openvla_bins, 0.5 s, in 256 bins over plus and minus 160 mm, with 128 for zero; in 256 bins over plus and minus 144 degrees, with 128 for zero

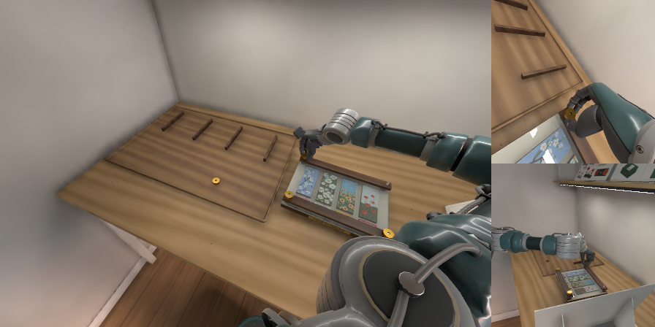R 219 -32 704, 0 70 72, -9 -71 69, 17, tips 14 30 124, 24 63 125, 6 62 125, -10 42 56, -22 41 51. Base. Head -38 46. Camera 554, 0 -69 -72

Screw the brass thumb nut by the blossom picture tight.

129 127 128 128 165 166 6 128 128 128 128 128 128 128 128 128 128 128 128 128 128 128 128 128 128 128 128
